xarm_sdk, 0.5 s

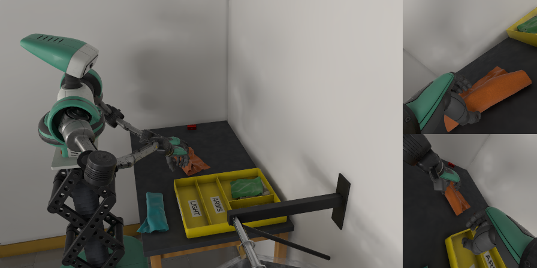R 411 -156 131, 6 8 -100, 71 70 10, 26, tips 15 26 124, 21 68 125, 4 67 125, -13 68 122, -28 69 109. L 464 77 46, 35 10 -93, -91 -22 -36, 60, tips 15 -9 125, 21 -84 125, 4 -84 126, -12 -85 121, -28 -87 109. Base. Camera 246 -1619 1069, 17 87 -47, 98 -20 -3
right.set_servo_cartesian([411.4, -155.6, 131.0, 174.4, -0.6, 134.8])
right.set_gripper_position(230)
right.move_thumb(15.3, 26.2, 124.3)
right.move_index(21.0, 67.6, 125.3)
right.move_middle(4.0, 66.8, 125.3)
right.move_ring(-13.0, 67.7, 121.7)
right.move_little(-27.9, 69.3, 109.1)
left.set_servo_cartesian([463.5, 76.9, 46.0, -158.9, 0.6, -75.9])
left.set_gripper_position(530)
left.move_thumb(14.9, -9.3, 124.5)
left.move_index(21.3, -84.1, 125.3)
left.move_middle(4.1, -84.3, 125.6)
left.move_ring(-12.3, -84.9, 121.4)
left.move_little(-27.5, -86.8, 109.2)
base.move(0.0, 0.0, 0.0)

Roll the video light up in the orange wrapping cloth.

right.set_gripper_position(229)
right.move_thumb(14.8, 25.5, 124.8)
right.move_index(21.0, 67.6, 124.9)
right.move_middle(4.1, 67.4, 125.9)
right.move_ring(-12.9, 67.8, 121.7)
right.move_little(-27.8, 69.4, 109.1)
left.set_servo_cartesian([468.2, 78.2, 32.4, -156.7, 0.5, -75.3])
left.set_gripper_position(532)
left.move_thumb(15.1, -9.3, 124.6)
left.move_index(21.3, -84.2, 125.5)
left.move_middle(4.2, -83.8, 125.6)
left.move_ring(-12.3, -84.9, 121.2)
left.move_little(-27.3, -86.7, 109.0)
base.move(-0.1, 0.1, 0.0)
